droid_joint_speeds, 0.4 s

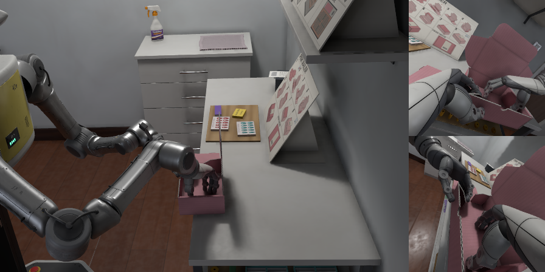R joints 50 33 -48 98 59 -65 1, 669 -36 818, 1 1 -100, 50 87 1, 75, tips 11 6 134, 25 96 135, 7 97 135, -11 97 132. L joints 10 21 -29 118 14 -44 86, 613 63 842, 28 -87 -41, -95 -30 0, 24, tips 15 -31 134, 25 -73 135, 6 -70 136, -11 -71 131. Torso joints 654. Base. Camera 786 -1175 1659, -7 87 -48, 100 5 -5

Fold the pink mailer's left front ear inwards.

[0.00, 0.00, 0.00, 0.00, 0.00, 0.00, 0.00, 0.42, 0.000, 0.000, 0.000, 0.000, 0.000, 0.000, -0.001, -0.002, 0.002, 0.000, 0.000, 0.000, -0.01, -0.01, 0.00, 0.01, -0.01, -0.01, 0.00, 0.99, 0.005, -0.054, -0.019, -0.004, 0.029, -0.008, 0.000, 0.015, -0.007, 0.000, 0.012, -0.001, 0.000, 0.000, 0.000, 0.000]
